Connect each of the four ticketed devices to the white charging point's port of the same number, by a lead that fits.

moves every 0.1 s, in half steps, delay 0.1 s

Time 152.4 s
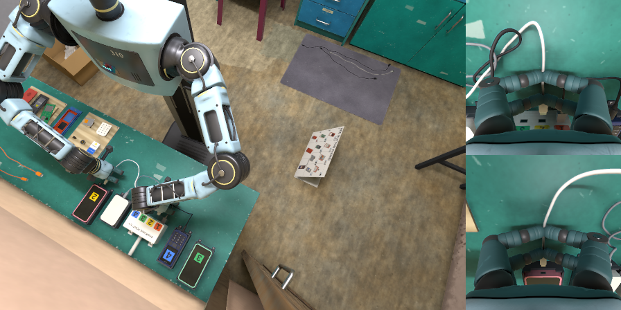C571 R380735315504600507589499454000t519495609i519507609m481506608r481494608e326650359 L437735285506599509588499452000t519505610i519493610m481494607r481506607e501646294

L501500502
hold
hold
hold
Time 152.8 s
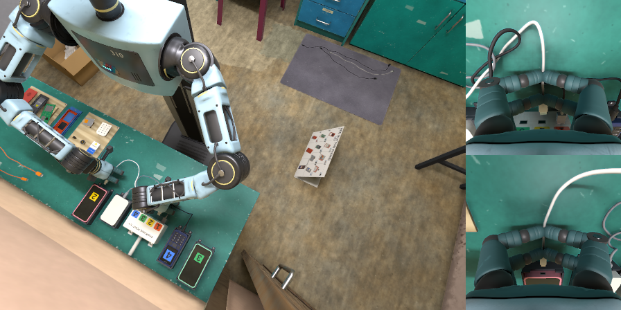C571 R380735315504600507589499454000t519495609i519507609m481506608r481494608e326650359 L438736285507599508588498452000t519505610i519493610m481494607r481506607e501646294

L500498502
L499498504
R499500504 L497498503
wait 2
R500498502
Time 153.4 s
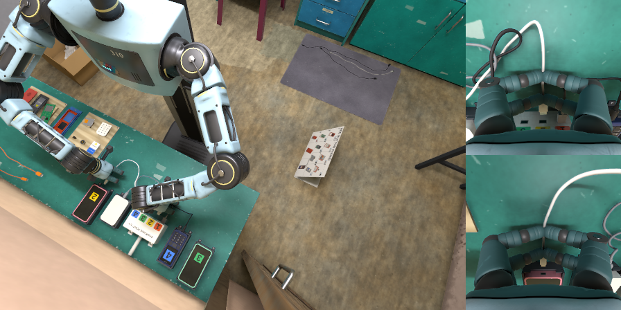C571 R380735315504600507589499454000t519495609i519507609m481506608r481494608e326650359 L437735285507599508588498452000t519505610i519493610m481494607r481506607e501646294

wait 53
Lt500492494
hold
hold
hold
hold
hold
hold
hold
hold
hold
hold
hold
R499494498 L499494498499500496500
R498490493 L497488495498502493500
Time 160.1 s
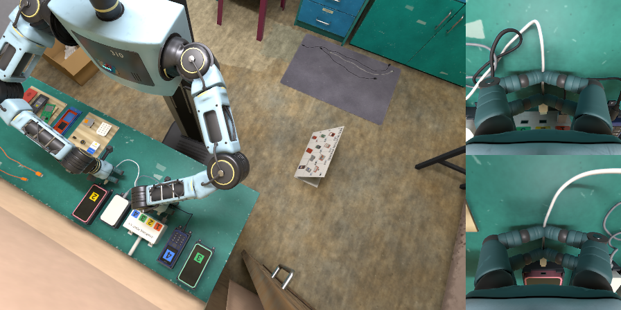C571 R380735315504600507589499454000t519495609i519507609m481506608r481494608e326650359 L437735285507599508588498452000t519505610i519493610m481494607r481506607e501646294

R496486491 L496484491498502489500
R494486490502500500500 L496484491498502489500
R494492490 L494492490e478490490
R494500490e504494491 L494498490e481496493
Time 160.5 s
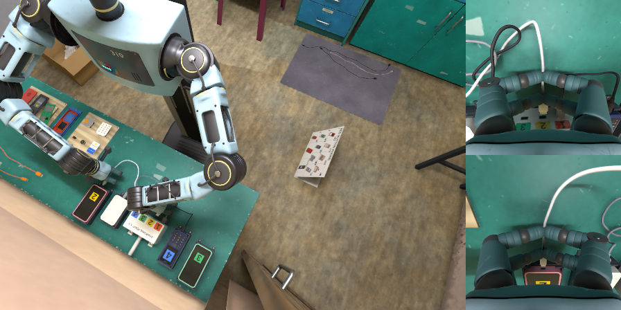C571 R379733313504600507589500454000t519495609i519507609m481506608r481494608e326649359 L437734284511599507587494451000t519505610i519493610m481494607r481506607e498646293

R494504490 L494504490
R494506490 L494506490
R494508490 L496508491
R496508493 L496508493
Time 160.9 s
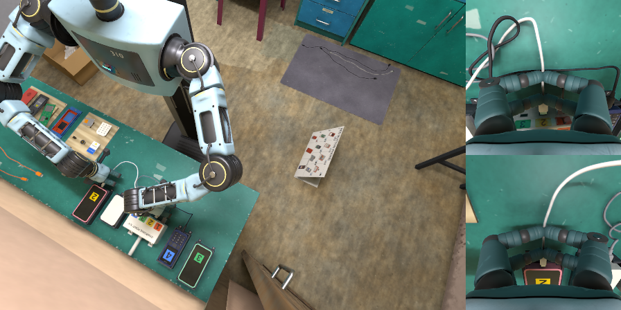C571 R378733311504600508589500454000t519495609i519507609m481506608r481494608e327649357 L436734282513599507587492451000t519505610i519493610m481494607r481506607e496645292

R497504495
Rt500507494i500489491m500491493r500509493 L497502497
R495498495t500509493i500487489m500489491r500511491 L497498495
R496496493t500510491i500485487m500487489r500513489 L497496495i500513490m500506495r500494495
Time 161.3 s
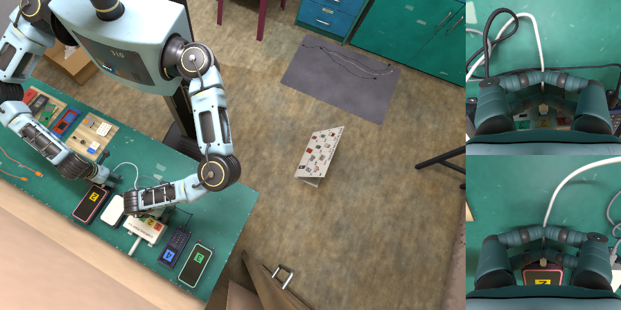C571 R378734311504600508589500454000t519495609i519507609m481506608r481494608e327649357 L435735281513599507587492451000t519505610i519493610m481494607r481506607e495646292

Rt500511490i500484485m500486487r500514487 Lt500490492i500514488m500508493r500492493
Rt500512489i500482483m500484485r500516485 Lt500489491i500516487m500510492r500490492
Rt500513488i500481481m500483483r500517483 L497498495t500488489i500518484m500512490r500489490
Lt500487488i500519482m500513488r500487488
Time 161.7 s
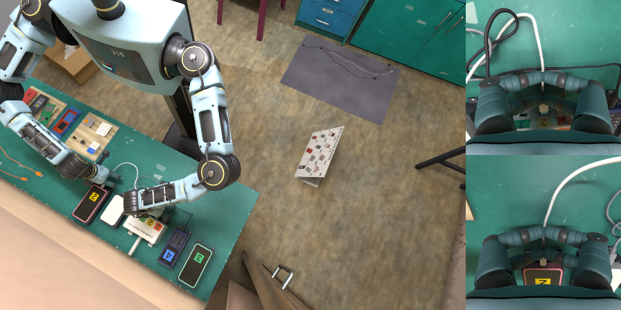C571 R378734310504600508589500454000t519495609i519507609m481506608r481494608e328649357 L435735281513599507587492451000t519505610i519493610m481494607r481506607e494646292

Lt500486487i500520480m500515486r500486486
hold
L499498496
L500498500
L501498502
